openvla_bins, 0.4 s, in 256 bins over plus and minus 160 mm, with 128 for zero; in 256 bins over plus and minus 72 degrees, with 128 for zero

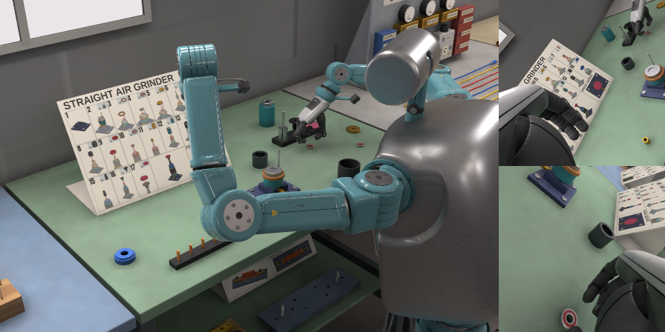R 182 -71 1892, 1 88 48, -87 24 -42, 19, tips 16 22 106, 17 70 107, 6 43 75. L -94 -64 1314, 2 88 48, 18 47 -86, 56, tips 15 -12 124, 21 -82 125, 4 -83 125. Base. Camera 861, -1 -88 -48

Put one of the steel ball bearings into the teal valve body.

128 138 133 128 128 128 45 129 129 128 128 128 129 128 129 128 128 128 128 128 128 128 149 128 128 128 128 128 128 128 128 128 128 128 128
